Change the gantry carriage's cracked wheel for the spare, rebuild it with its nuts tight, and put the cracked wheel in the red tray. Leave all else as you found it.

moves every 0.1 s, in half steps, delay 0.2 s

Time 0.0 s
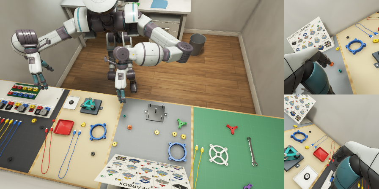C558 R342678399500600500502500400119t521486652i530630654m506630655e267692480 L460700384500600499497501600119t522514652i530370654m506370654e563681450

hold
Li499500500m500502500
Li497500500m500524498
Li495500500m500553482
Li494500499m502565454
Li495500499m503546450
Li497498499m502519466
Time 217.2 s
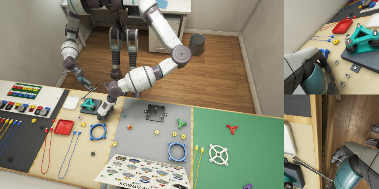C558 R385742424579506439495600503084t521506653i530610654m506610655e322714569 L429739359501600499565500576018t524469633i526415635m509445593e552662419

L500512500
L500512500
L500500500
hold
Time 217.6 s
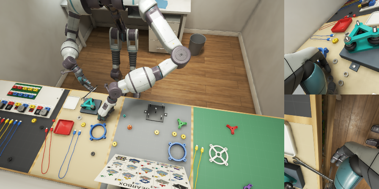C558 R385742424579506439495600503084t521506653i530610654m506610655e322714569 L429742359501600499565500576018t524469633i526416634m509445593e551663419

Li500499501
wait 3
Lt500499500i500500501
Lt500496500i500504500
Lt500495500i500505500
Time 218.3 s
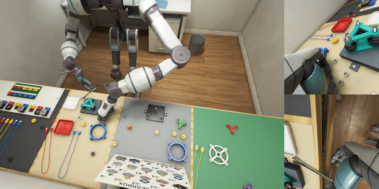C558 R385742424579506439495600503084t521506653i530610654m506610655e322714569 L429742359501600499565500576018t524469633i526415635m509445593e551663419

Li500505500
Li501504500
Lt500499500i501504500
Lt500498500i501504500
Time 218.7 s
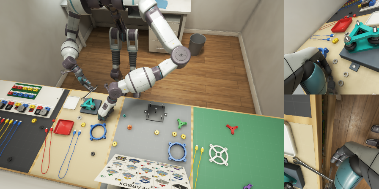C558 R385742424579506439495600503084t521506653i530610654m506610655e322714569 L429742359501600499565500576011t524464633i526420635m509445593e551663419

Lt500497500i500504500
Lt500497500i500504500
Lt500496500i500504501
Lt499500500i500501501
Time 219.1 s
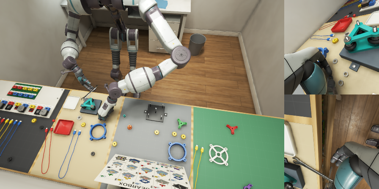C558 R385742424579506439495600503084t521506653i530610654m506610655e322714569 L429742359501600499565500576006t524462633i527425635m509445593e551663419

Lt500499499i500501499m500500499
Lt501496497i501504497m500500496
Lt501493497i501506497
L502502499m500500496
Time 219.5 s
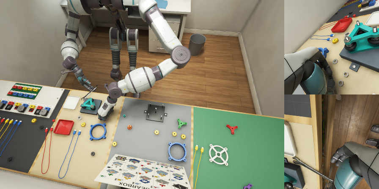C558 R385742424579506439495600503084t521506653i530610654m506610655e322714569 L429742359501600499565500576005t524461633i527427635m509445592e551663419

Lt501492497i501507497m500500496
Lm500500496
Lm500500496
L500504500m500500496
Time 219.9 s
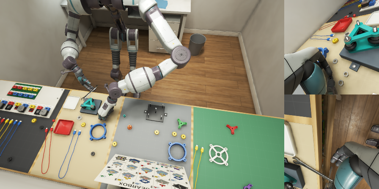C558 R385742424579506439495600503084t521506653i530610654m506610655e322714569 L429742359501600499565500576004t524461633i527427635m509445587e551663419

hold
Lm500500496
hold
hold
